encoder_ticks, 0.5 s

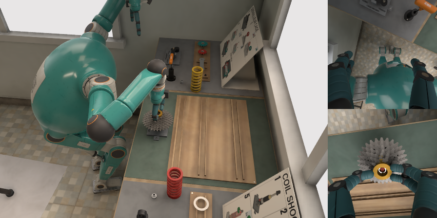R joints 122 124 -58 134 -57 102 157, 320 -362 91, 0 0 -100, 40 92 0, 32, tips 0 -26 129, 12 23 131, -12 23 131. L joints 161 68 -63 112 -39 111 4, 313 119 251, 0 0 -100, 0 -100 0, 126, tips 0 75 145, 12 -74 147, -12 -74 147. Torso joints 259. Base. Camera 158 -1207 958, 16 70 -70, 98 -22 0
3441,3464,1384,3569,1402,3204,3837,32,0,-26,129,12,23,131,-12,23,131,3877,2820,1331,3325,1600,3309,2099,126,0,75,145,12,-74,147,-12,-74,147,259,0,0,2048

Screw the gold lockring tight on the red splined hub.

3486,3456,1344,3573,1395,3217,3156,43,0,-30,129,12,29,131,-12,29,131,3878,2820,1331,3324,1601,3310,2099,126,0,75,145,12,-74,147,-12,-74,147,259,0,0,2048
